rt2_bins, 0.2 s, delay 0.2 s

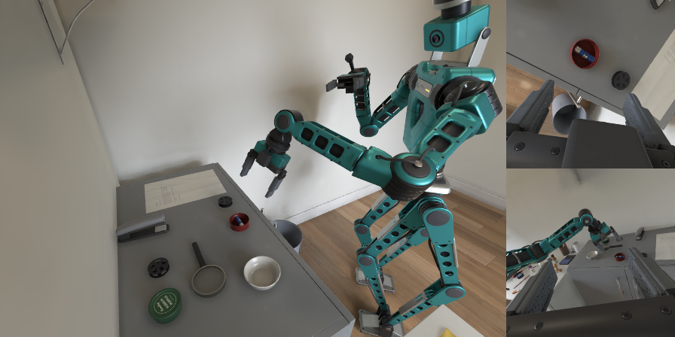R 358 -33 1158, 36 93 -7, 92 -37 -16, 94. L 575 386 946, 41 10 -91, 86 -37 35, 94. Camera 395 964 1327, 28 -83 -48, -95 -30 -3

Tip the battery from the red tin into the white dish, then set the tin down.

0 128 128 128 128 128 128 0 134 131 114 148 140 113 0
